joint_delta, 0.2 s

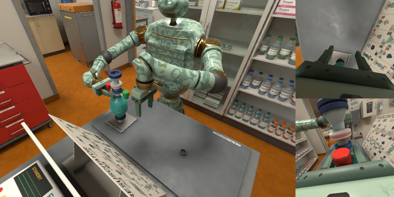R joints 70 29 -67 75 -43 61 -106, 559 5 206, -4 100 0, 100 4 0, 49. L joints 92 31 -70 86 133 -135 14, 550 174 193, 0 0 -100, 100 1 0, 69. Torso joints 289. Base. Camera 925 489 625, -62 -49 -61, -63 77 2

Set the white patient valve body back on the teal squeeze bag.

R500501500502500499501460 B500500500
